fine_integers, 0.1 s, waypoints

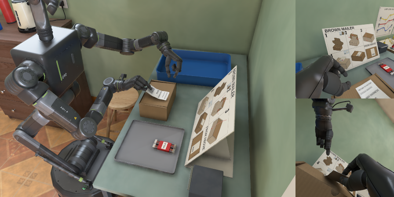R 461 116 901, 91 -6 -42, 42 -2 91, 0, tips 16 41 124, 17 52 125, 6 45 63, -10 43 56, -22 42 51. L 565 190 954, 2 -61 -79, -98 14 -14, 5, tips 15 -33 124, 16 -61 126, 6 -44 75, -10 -40 66, -22 -39 60. Base. Camera 770 -780 1617, -26 73 -63, 95 30 -5
46073,11583,90110,15559,14625,9328,0,1577,4120,12379,1725,5208,12546,632,4474,6315,-1049,4329,5561,-2217,4193,5099,56454,19043,95370,16892,-20447,7155,492,1504,-3258,12445,1562,-6135,12566,641,-4364,7456,-969,-3998,6644,-2151,-3907,5984,0,0,0

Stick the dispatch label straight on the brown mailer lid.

46070,11581,90121,15516,14688,9366,0,1674,4759,12169,1825,4436,12259,631,4422,6376,-1072,4358,5550,-2172,4191,5088,56447,19033,95384,16771,-20416,7049,449,1506,-3266,12380,1579,-6138,12516,635,-4351,7423,-950,-4029,6579,-2124,-3832,5940,-1,3,-1
